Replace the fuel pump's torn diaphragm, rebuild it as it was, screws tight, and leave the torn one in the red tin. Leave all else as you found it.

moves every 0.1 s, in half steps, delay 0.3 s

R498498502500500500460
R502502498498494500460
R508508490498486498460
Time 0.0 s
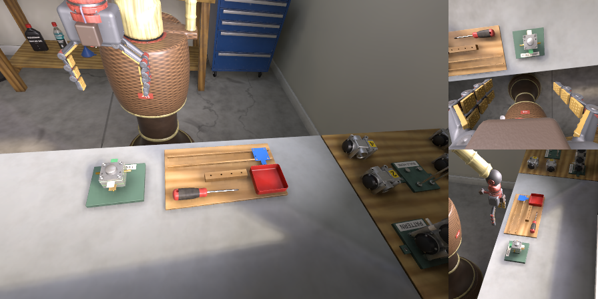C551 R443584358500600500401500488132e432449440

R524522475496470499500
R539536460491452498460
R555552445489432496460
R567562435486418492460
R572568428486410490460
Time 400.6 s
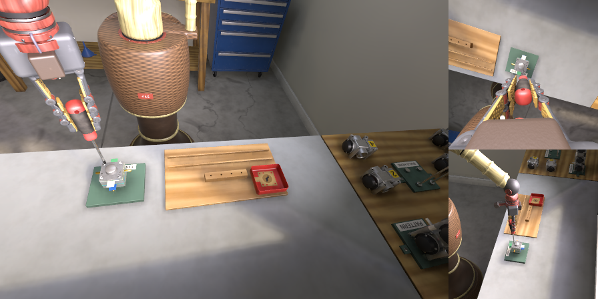C551 R434584331498600501420499440030e430460420

R495504505500376500500
R497506505500376502500
R497506505500378502500
R499506504500384500500
R499504504500424500500
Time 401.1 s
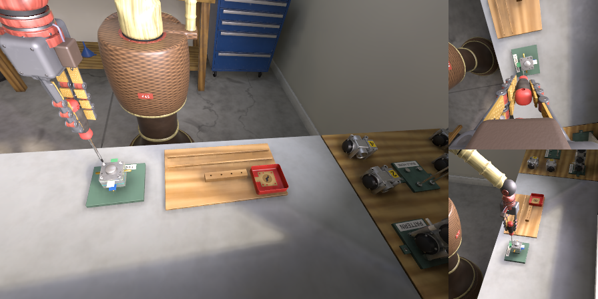C551 R432585333498600500506500400030e430459422

hold
hold
hold
R498502500
R500508500500506498500
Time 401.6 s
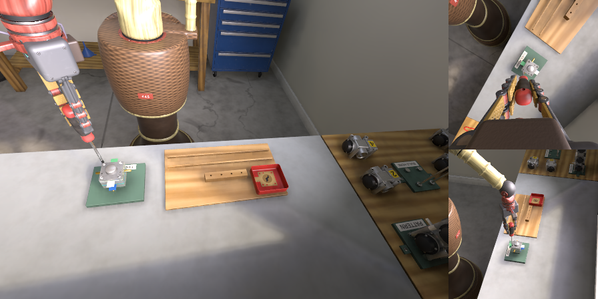C551 R432587334498600498573500432030e430459422

R500506500500544498500
R500500502500586498500
R500500502498612498500
R500500500500616498500
R500500500500616498500
R500500498500616498500
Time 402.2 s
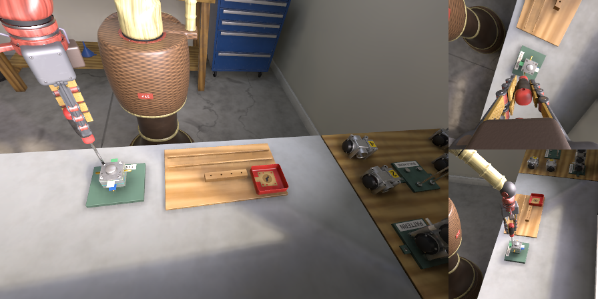C551 R432588333498600499550500414030e430459421

R500500500500618498500
R498500500498618498500
R498500500498616498500
R498500500498616498500
R496500501500618498500
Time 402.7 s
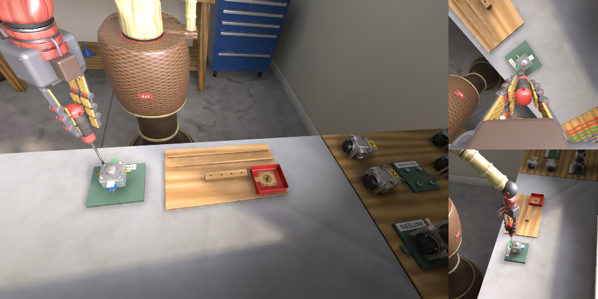C551 R432588333497600501452500412030e430460419

R496500501498618498500
R496500503498618498500
R496500503498612498500
R498500502500574498500
R498500502500532498500
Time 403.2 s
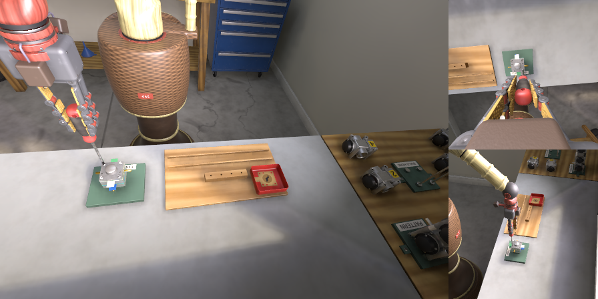C551 R432588332499600503400499495030e429461418

hold
hold
R501498504498490498500
R501496504498478498500
R501492504500480498500
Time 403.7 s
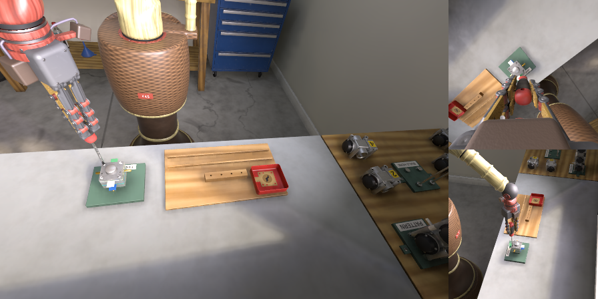C551 R432588332500600502411499545030e429461418

R500486502500484498500
R500482502500454500500
R500482502500416500500
R502486500500394500500
R503490493500390500500
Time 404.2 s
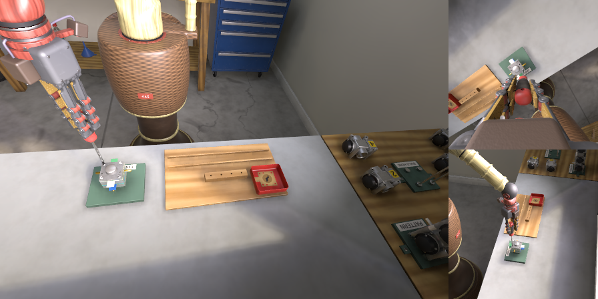C551 R432588332501600502406500534030e429460419

R503496485500388502500
R504496477500388502500
R505496471498388500500
R505496471498390500500
R504496475498390500500
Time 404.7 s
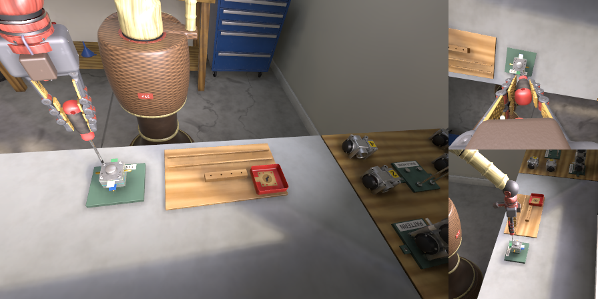C551 R433585331499600502413500450030e430460419

R503496481500388500500
R502500487500388500500
R499500494498388500500
R498504500498388500500
R497504505498396500500
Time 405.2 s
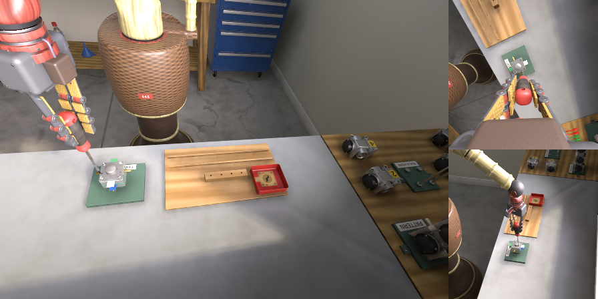C551 R434586324498600500493500400030e431462415

R497502505500432500500
R498498502
hold
hold
R498504502
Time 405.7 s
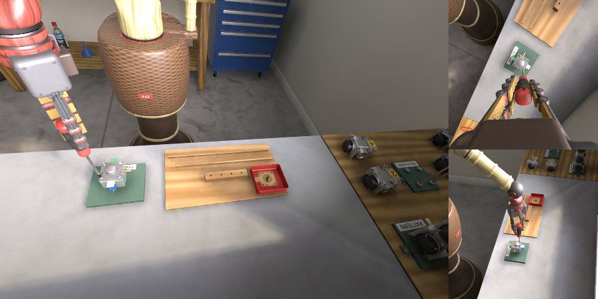C551 R434587323499600498572499431030e430463415

R497510505500506500500
R498510502500546500500
R500502500500590500500
R500502500500614500500
R500502500500618498500
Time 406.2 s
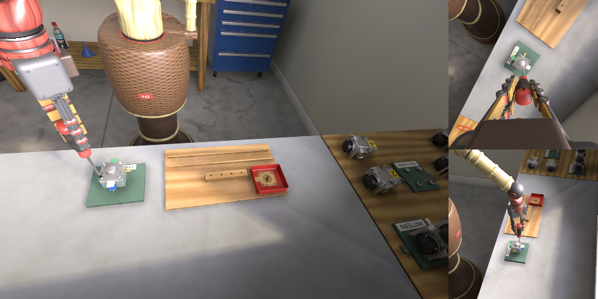C551 R434588323499600498573499431030e430463414

R500502500500620498500
R498502500500620498500
R498502500500620498500
R498502500500620498500
R498502500500620500500
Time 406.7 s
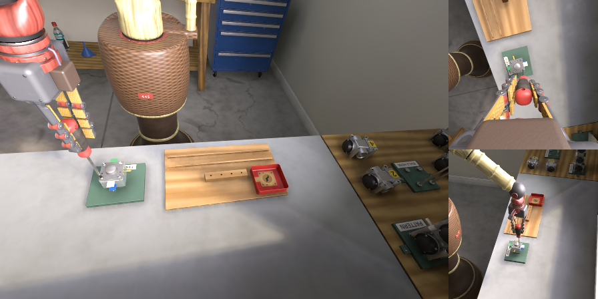C551 R434588322498600500501500400030e431464412

R498502502498620498500
R496502503498620498500
R496502503498620498500
R496502503500620498500
R496502503500622498500
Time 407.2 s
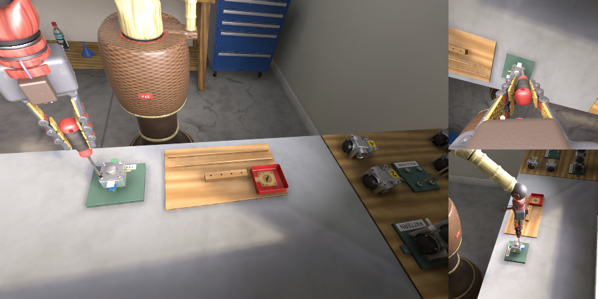C551 R434589322498600502414500449030e431465411

R496502503500622498500
R497502505500614498500
R499502504500576500500
R499502504500534500500
hold
